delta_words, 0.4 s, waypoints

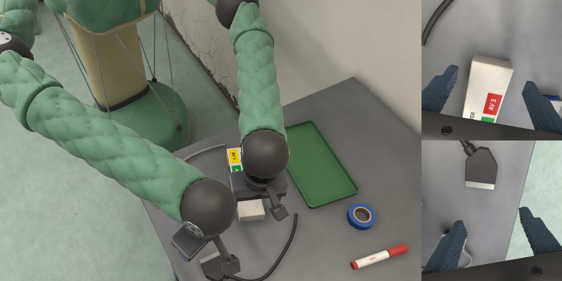R -30 727 306, -11 98 15, -69 3 -72, 66. L 91 756 406, -1 100 5, -99 0 -13, 80. Camera 827, -1 79 61, 100 1 0

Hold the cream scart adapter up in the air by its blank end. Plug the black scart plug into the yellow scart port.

R right 38 down 29 near 34 tipnear 1 cw 20 tipleft 1 L left 1 near 1 tipaway 0
